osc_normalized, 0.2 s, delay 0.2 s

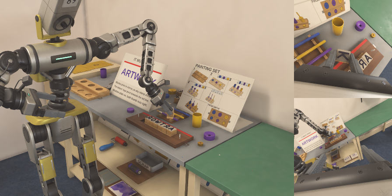R 388 -172 1141, 10 92 -38, 97 -18 -18, 110. L 291 487 897, 50 41 -76, 63 -78 0, 39. Base. Camera 1381 -580 1579, -71 59 -37, 64 77 0

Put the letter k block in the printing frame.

[0.000, 0.000, 0.000, 0.000, 0.000, 0.000, -1.00, -0.215, -0.105, 0.038, 0.002, 0.000, -0.269, 0.48, 0.000, 0.000, 0.000]
